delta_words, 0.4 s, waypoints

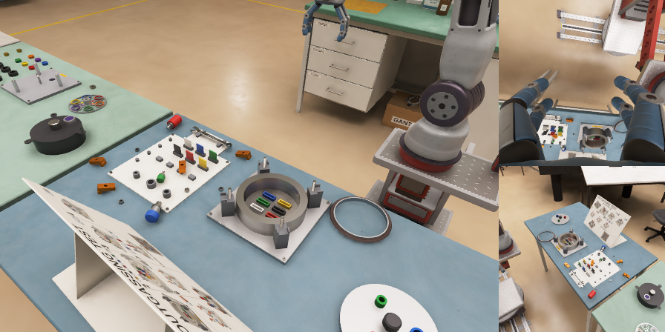R 255 379 1142, -2 100 -5, 89 0 -46, 99, tips 18 -58 147, 18 57 147, -18 57 147, -18 -57 147. Base. Camera 665, 2 64 77, 100 -2 0

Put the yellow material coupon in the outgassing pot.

R left 69 down 35 near 74 tipnear 5 ccw 14 tipleft 2 close 26t500511500i500482500m500482500r500518500 B500500500
